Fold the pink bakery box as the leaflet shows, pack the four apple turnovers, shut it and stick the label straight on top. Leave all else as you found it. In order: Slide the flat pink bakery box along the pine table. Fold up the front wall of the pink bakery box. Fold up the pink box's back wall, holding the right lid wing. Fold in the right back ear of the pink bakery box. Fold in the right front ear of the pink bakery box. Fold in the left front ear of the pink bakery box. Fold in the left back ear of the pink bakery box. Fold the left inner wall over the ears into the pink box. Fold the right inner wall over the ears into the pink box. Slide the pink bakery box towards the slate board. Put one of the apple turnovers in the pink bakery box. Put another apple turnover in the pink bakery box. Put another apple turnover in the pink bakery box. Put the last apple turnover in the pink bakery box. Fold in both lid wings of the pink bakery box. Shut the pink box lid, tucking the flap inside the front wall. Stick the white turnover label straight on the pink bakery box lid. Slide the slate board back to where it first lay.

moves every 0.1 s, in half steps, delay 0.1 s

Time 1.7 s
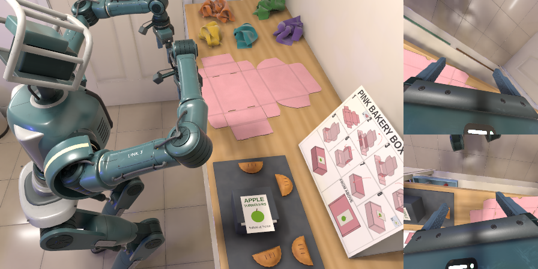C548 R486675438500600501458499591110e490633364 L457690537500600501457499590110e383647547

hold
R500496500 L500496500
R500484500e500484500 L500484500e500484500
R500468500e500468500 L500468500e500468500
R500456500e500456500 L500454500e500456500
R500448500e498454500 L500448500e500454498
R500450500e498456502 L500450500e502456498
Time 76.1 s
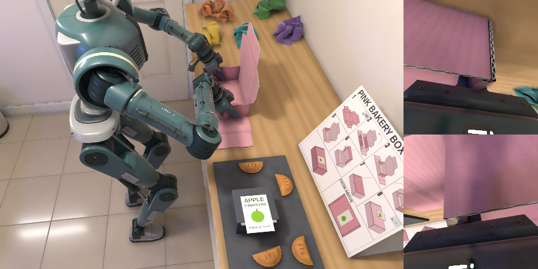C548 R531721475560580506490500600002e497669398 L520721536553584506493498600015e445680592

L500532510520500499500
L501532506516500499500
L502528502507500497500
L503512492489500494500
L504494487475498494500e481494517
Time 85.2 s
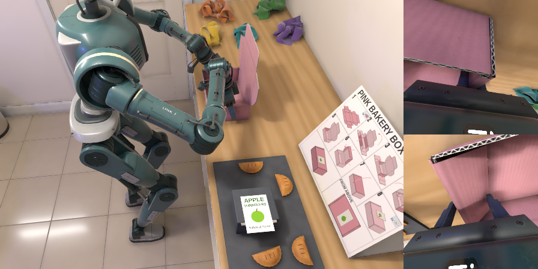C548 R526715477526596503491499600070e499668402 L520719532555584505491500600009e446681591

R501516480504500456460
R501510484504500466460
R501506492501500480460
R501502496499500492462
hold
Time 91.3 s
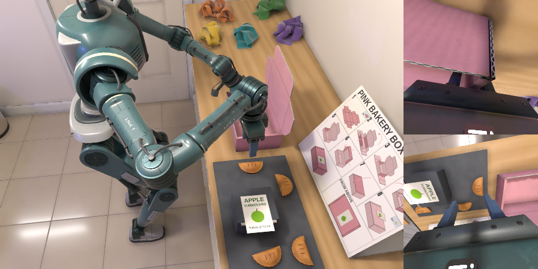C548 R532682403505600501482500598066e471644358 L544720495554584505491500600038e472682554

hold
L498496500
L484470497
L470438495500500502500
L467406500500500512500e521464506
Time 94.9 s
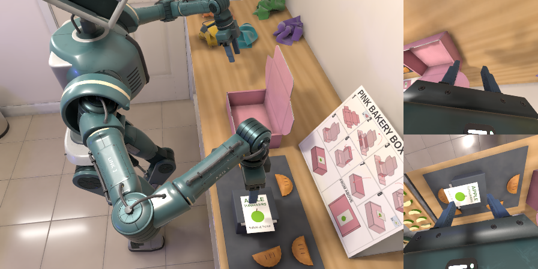C548 R528683366505600501491499600072e464644327 L529682518531594486542500591050e460659573

hold
hold
hold
hold
hold
R502538549500502488484
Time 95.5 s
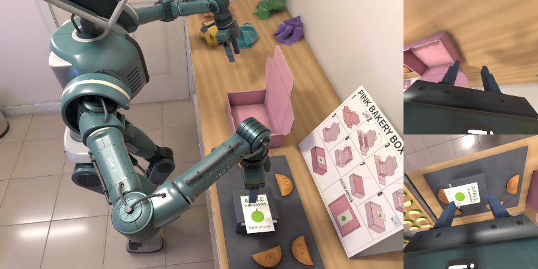C548 R528682367505600501491500600072e464644327 L529682519531594486542500591050e460659573

R503570598502502476500
R503560634503502468500
R504526643504504466500
R503520638504504466500
R504532620503502470500
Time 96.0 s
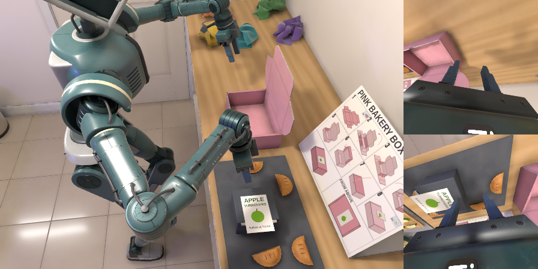C548 R529693391525597501493500600056e470651331 L529682519531594486542500591050e460659573

R503540588503502480500e541536544
R500538557502502488500e526526529
R500524526501500494500
hold
hold
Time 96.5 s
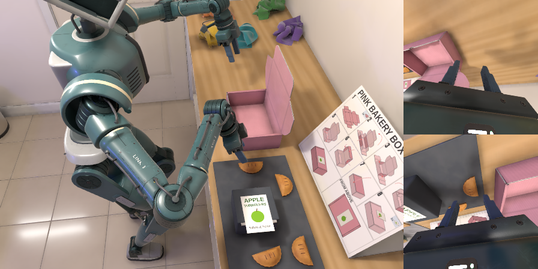C548 R530701411540591502495500600056e480659341 L529682519531594486542500591050e460659573

hold
hold
R518538499500498500504
R535574498
R535584498500498500500
R529570499
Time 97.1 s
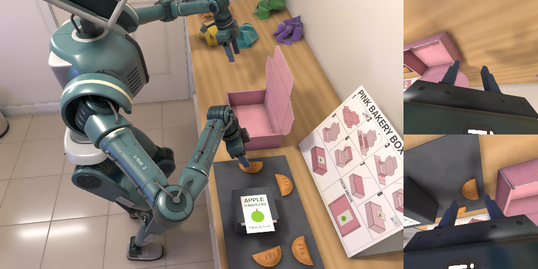C548 R533709411540591503494500600060e479662342 L529682519531594486542500591050e460659573

R522556502
R518544501
R510526500
hold
R502510500
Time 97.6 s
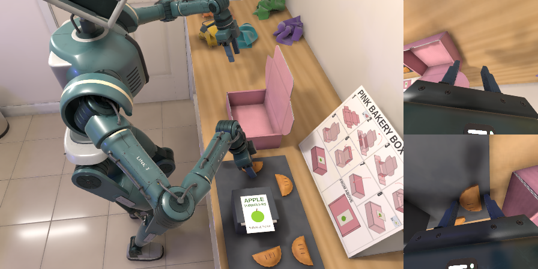C548 R538721411541591503494500600060e480667345 L529682519531594486542500591050e460659573

hold
hold
R502504500500500500497
R502500500502500500496
hold
R500498498500500500497
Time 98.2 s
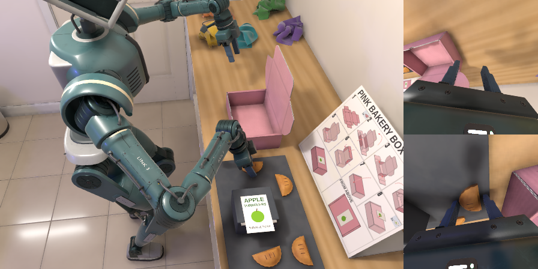C548 R539721411541591503494500600056e480667345 L529682519531594486542500591050e460659573

hold
R500498500500500500497
hold
R500500500500500500497
hold
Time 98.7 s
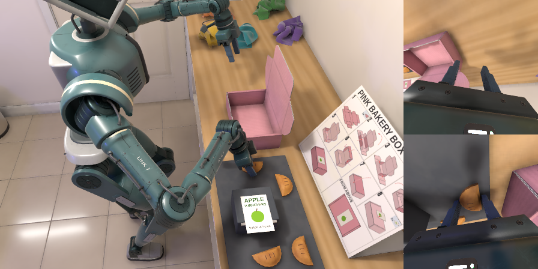C548 R539721411541591503494500600047e480667345 L529682519531594486542500591050e460659573

R500500500500500500497
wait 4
R500498500
hold
hold
hold
R500490500
R500476500
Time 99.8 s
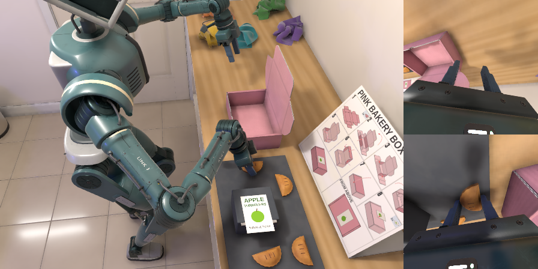C548 R539721411541591503494500600045e480667345 L529682519531594486542500591050e460659573

R500448500e507478495
R501424504e515466496
R505398521
R507390544499498504500
R505412580499498508500
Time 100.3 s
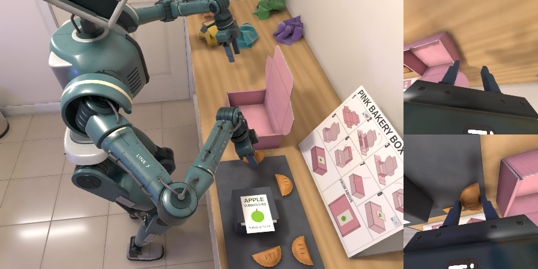C548 R539705412541591503494500600045e483661345 L529682519531594486542500591050e460659573

R497446609498498512500
R490478628498498514500
R489492634499498516500e560496624
R503502634500498514500e549492628
R525508624498500512500e537486628
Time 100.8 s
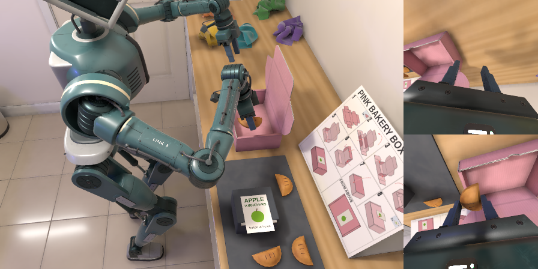C548 R538692440530595503492500600045e500659370 L529682519531594486542500591050e460659573

R549516616498500510500
R562526602501498508500
R546548575501498506500
R523562544
R508564522
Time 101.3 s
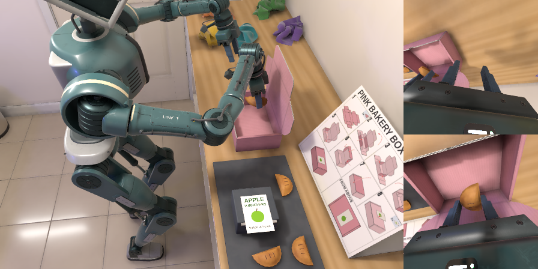C548 R548698468521598501491500600045e505656401 L529682519531594486542500591050e460659573

R505554509
R502532502
R500512500
hold
hold
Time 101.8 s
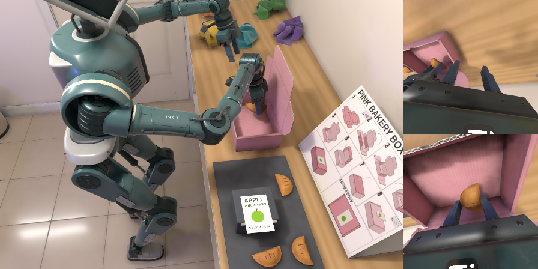C548 R549709471521598502491500600045e504661404 L529682519531594486542500591050e460659573

hold
R504528499
R509554497
R507564497
R504550501
R500530500
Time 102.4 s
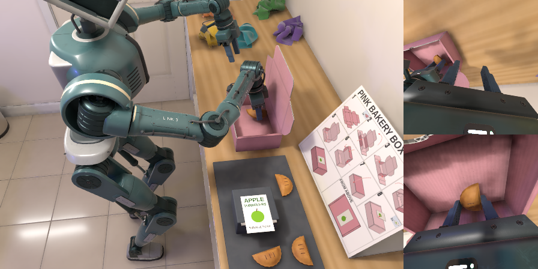C548 R551718471521598502491500600045e502665405 L529682519531594486542500591050e460659573

hold
hold
R500500500500500502511
hold
hold
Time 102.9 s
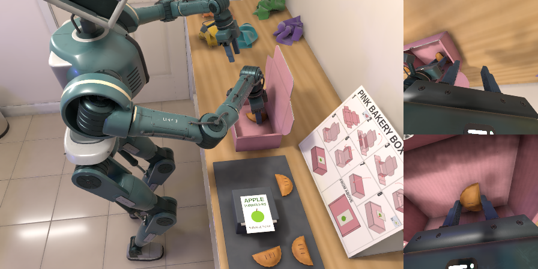C548 R551721471521598502491500600045e502666405 L529682519531594486542500591050e460659573

hold
hold
R500488500
R500472500
R498434500e512468490
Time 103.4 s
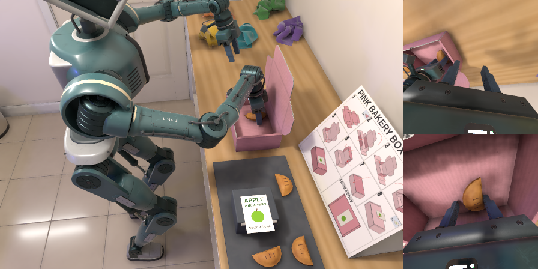C548 R551721471520598502491500600056e502666406 L529682519531594486542500591050e460659573

R490400498500498500500e517454485
R461388493500490500500e517456470
R434398481500476500500
R438430437498454502500
R460462390495434503500
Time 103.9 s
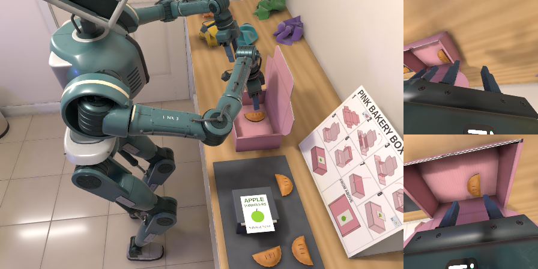C548 R543698469521598504483500599056e505657399 L529682519531594486542500591050e460660573

R480486357495422505500
R491496350497418506500
R500502348497420504500
R510504349497424504500e444482377
R526504362497432504500
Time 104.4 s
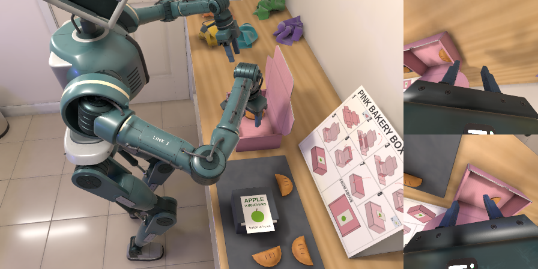C548 R538692435513598512426502567056e498656364 L529682519531594486542500591050e460659573

R541504377497438504500
R553512389495442503500
R562520399496444501500
R574526409498446502500
R581530420498452502500
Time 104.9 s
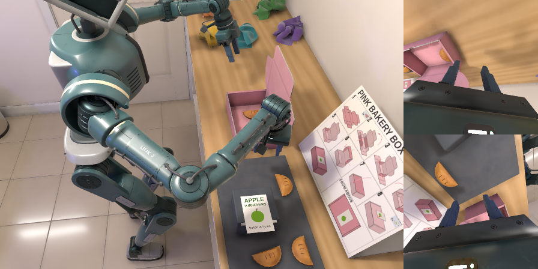C548 R548694404503599515402500518056e490653349 L529682519531594486542500591050e460659573

R573528443498464500500
R555522465498476498500
R531512485498486498500
R511504496
R502500500
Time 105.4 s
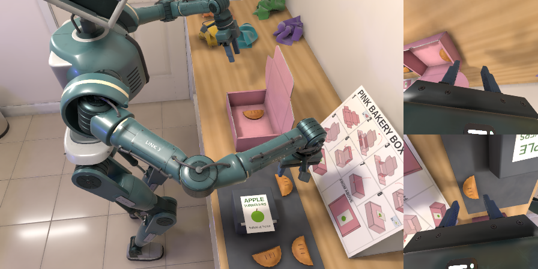C548 R564700390498599515401500489056e495652356 L529682519531594486542500591050e460659573

hold
hold
hold
R499540506500500500504
R498578512
R498590514
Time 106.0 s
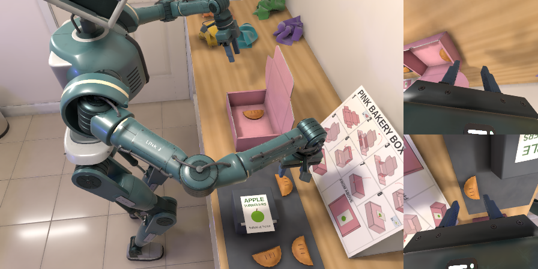C548 R564703390499599514401500488058e495653357 L529682519531594486542500591050e460659573

R500574510500498500500
R499560508
R499548506
R500528502
hold
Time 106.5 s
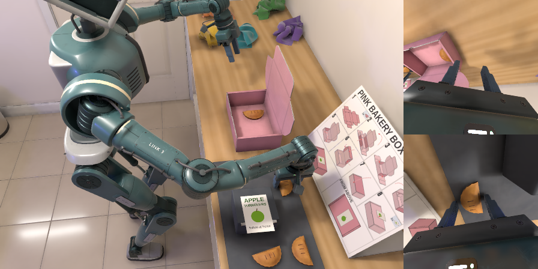C548 R564721393498599514401500487060e495661360 L529682519531594486542500591050e460659573

hold
hold
hold
R500502502500500502497e502492500
R500498502
R498496500500500502497
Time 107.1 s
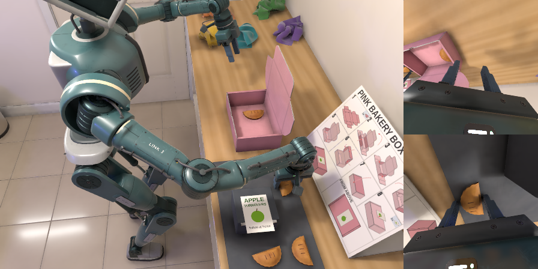C548 R564722393499599513401500488057e495661360 L529682519531594486542500591050e460659573

hold
R500498500500500500497
hold
R500500500500500500497
hold
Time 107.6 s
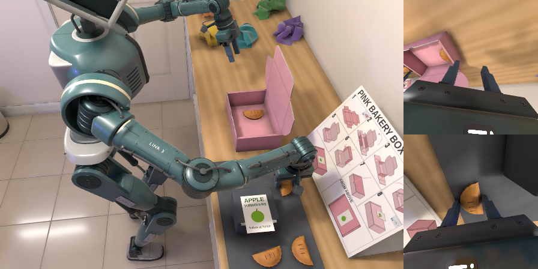C548 R564721393498599513401500488048e495660360 L529682519531594486542500591050e460659573

R500500500500500500497
hold
R500500500500500500497
R500498500
R500488500
R500472500
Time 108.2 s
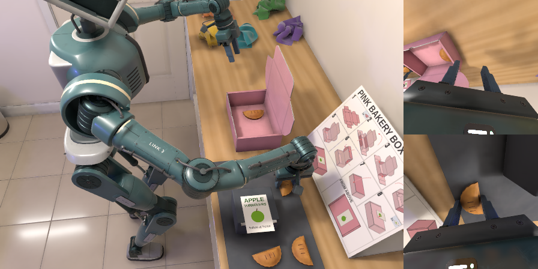C548 R564721393498599513401500488045e495660360 L529682519531594486542500591050e460659573

R500442500
R502416498500502500500
R502392500500510500500
R493388505500522500500
R457418527500536500500
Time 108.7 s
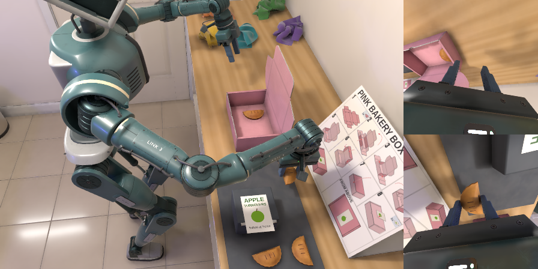C548 R564701393499599514400500493045e495654358 L529682519531594486542500591050e460659573

R420456555500548500500e471494454
R394486583500556500500
R393494601500560500500
R417498620502560502500
R447500633502562502500
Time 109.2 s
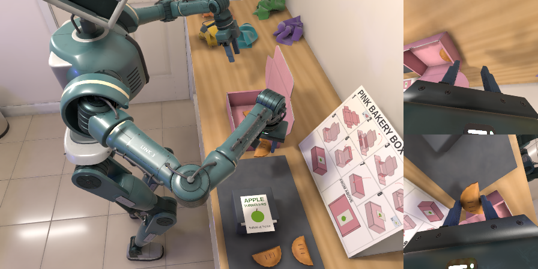C548 R542692412506599512408501538045e490652350 L529682519531594486542500591050e460659573

R476502642502562502500
R489502648500562500500e556504613
R494502651500564500500
R496502654500566500500
R496508652502568500500
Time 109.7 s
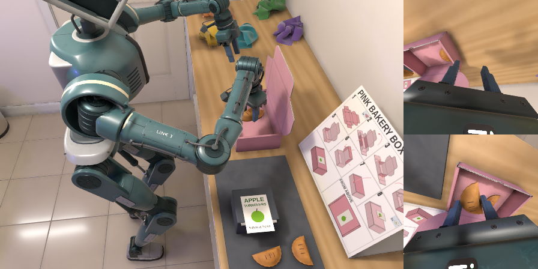C548 R537693450511599507442500582045e503655375 L529682519531594486542500591050e460660573

R495518645502566498500
R493532614500554498500
R490548580500540498500
R493572543502526498500
R494590523502516500500e484536520
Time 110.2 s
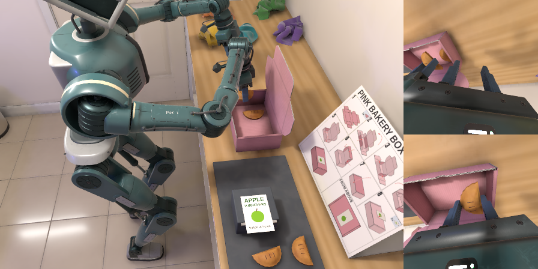C548 R536701479514599501486501599045e504657408 L529682519531594486542500591050e460659573

R496586510
R499572504
R500560500
R500548498
R500528500500500500496
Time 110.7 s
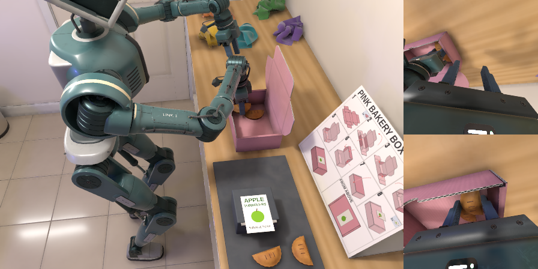C548 R535720481514599501491500600046e501665411 L529682519531594486542500591050e460659573

R500514498500500500508
R500512498
hold
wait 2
R500494498
R500476498
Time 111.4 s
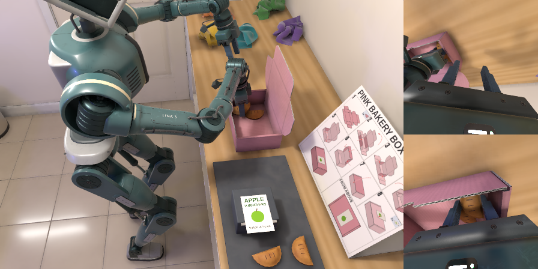C548 R535721481514599502491500600045e500667411 L529682519531594486542500591050e460659573

R501456496
R500448486
R502452462
R507462436e513486435
R508478420e509492422
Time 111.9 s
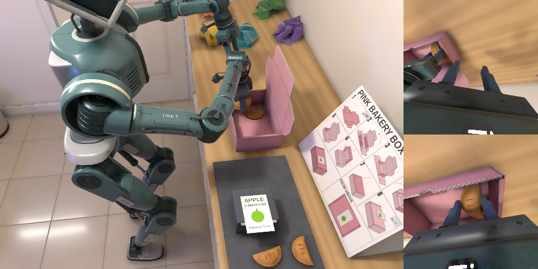C548 R535712478514599501490500600045e502663407 L529682519531594486542500591050e460659573

R507494414e502500419
R506506408e494508416
R508510406e488508415
R508512420e488506431
R506510442e488502449
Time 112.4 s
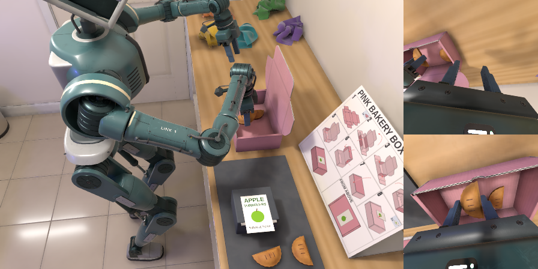C548 R537710455514599502491500600045e502664385 L529682519531594486542500591050e460659573

R501506470
hold
R500500500
hold
hold
R500500500
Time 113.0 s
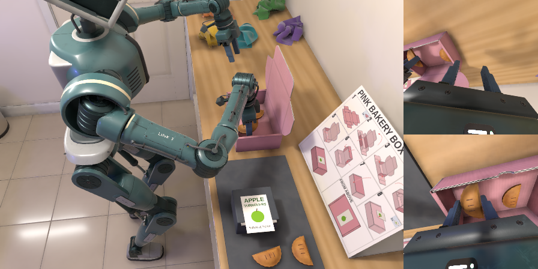C548 R538711447514599501491500600045e501664378 L529682519531594486542500591050e460659573

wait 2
R498508500498502522500
R494514499495502542500
R492518501496500544500
R492520501498498534500
R494524499498500522500
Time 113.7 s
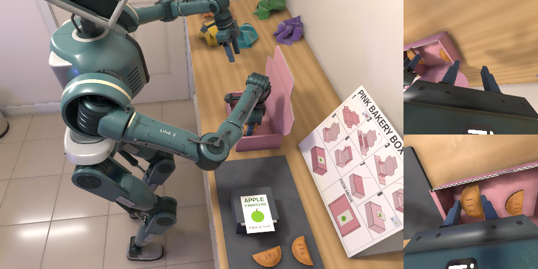C548 R537714447489599499491500600045e502664384 L529682519531594486542500591050e460659573

R498528500498500510500
R500532500
R500534500500500500500
R500522500
hold
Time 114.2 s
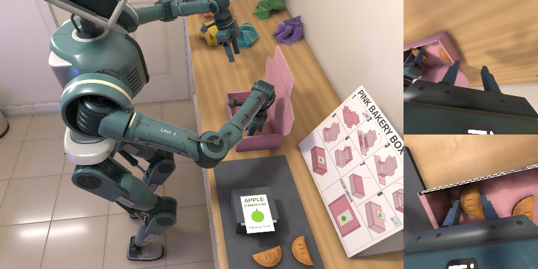C548 R536722447481598499491500600045e501667388 L529682519531594486542500591050e460659573

R502500500500500500500
hold
hold
R500500500500500500511
R500502500
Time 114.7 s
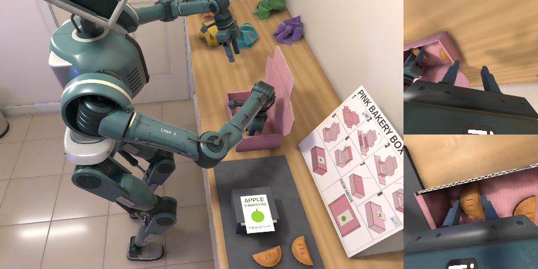C548 R536722447481598498491500600045e501667389 L529682519531594486542500591050e460659573

hold
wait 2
R500496500
R500476500
R500448500
R500412500
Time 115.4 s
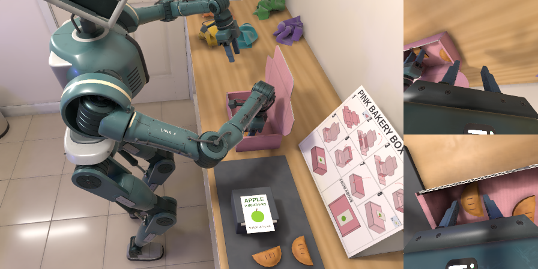C548 R536721447481598499491500600056e501667388 L529682519531594486542500591050e460659573

R500386498498504500500e520436489
R500376498496510497500e523412486
R502386488496522497500e518400477
R512420451493544493500e505420450
R526458405490564490500e486456416
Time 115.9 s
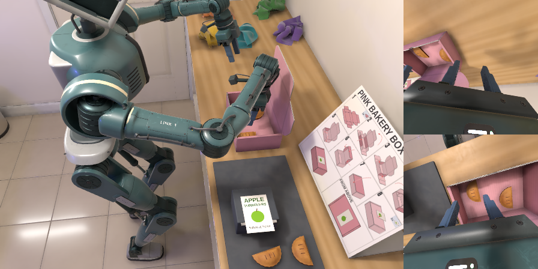C548 R536693446483598499499501600056e506650385 L529682519531594486542500591050e460659573

R534486374490568488500e474482402
R536494364492564488500
R536498362491556490500
R536500362491548492500
R536500362493542493500
